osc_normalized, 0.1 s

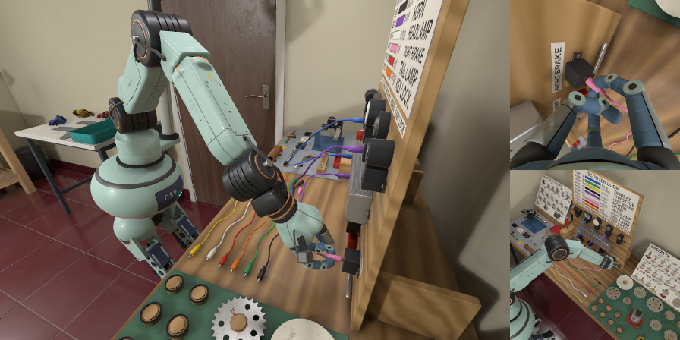R 664 -187 909, 62 19 -76, -78 19 -60, 18, tips 0 28 102, 12 1 143, -11 3 143. Base. Camera 658 -554 1305, -35 80 -48, 92 38 -4

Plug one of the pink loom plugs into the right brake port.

[0.000, 0.000, 0.000, 0.000, 0.000, 0.000, 0.96, 0.000, 0.000, 0.000, 0.000, 0.000, 0.000, 0.000, 0.000, 0.000, 0.000, 0.000, 0.000]
